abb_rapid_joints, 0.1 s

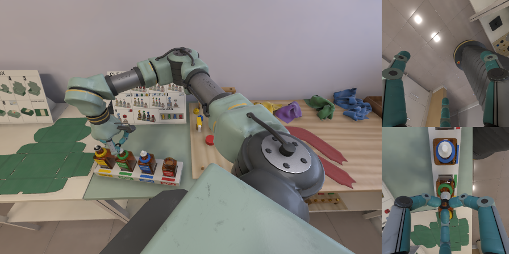R joints 90 35 -94 103 -124 104 126, 494 -153 189, 1 0 -100, 1 100 0, 18, tips 0 -18 132, 14 8 132, -15 8 132. L joints 135 85 -108 124 -127 142 -74, 304 430 348, 0 0 -100, 50 -87 0, 142, tips 0 82 147, 71 -41 147, -71 -41 147. Torso joints 425. Base. Head -52 47. Camera 74 -61 659, 41 -54 -74, -79 -61 0
T_ROB_R: MoveAbsJ [89.9,34.7,-93.9,102.8,-124.1,103.9,126.0], vmax, fine, tool0;
T_ROB_R: g_MoveTo 17.9;
T_ROB_R: Set_thumb [0.0,-18.0,132.2];
T_ROB_R: Set_index [13.7,8.0,132.1];
T_ROB_R: Set_middle [-15.1,8.0,131.9];
T_ROB_L: MoveAbsJ [134.7,85.4,-108.0,124.1,-126.8,141.8,-73.9], vmax, fine, tool0;
T_ROB_L: g_MoveTo 142.1;
T_ROB_L: Set_thumb [0.0,82.0,146.6];
T_ROB_L: Set_index [71.1,-41.0,146.5];
T_ROB_L: Set_middle [-71.1,-41.0,146.5];
Set_torso [424.6];
Set_base [0.0,0.0,0.0];
Set_head [-52.1,47.3];

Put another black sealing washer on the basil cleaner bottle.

T_ROB_R: MoveAbsJ [89.0,34.3,-94.1,101.9,-124.0,103.5,125.8], vmax, fine, tool0;
T_ROB_R: g_MoveTo 2.9;
T_ROB_R: Set_thumb [0.0,-15.3,130.5];
T_ROB_R: Set_index [10.0,5.4,129.5];
T_ROB_R: Set_middle [-10.1,5.9,128.6];
Set_head [-51.9,47.3];
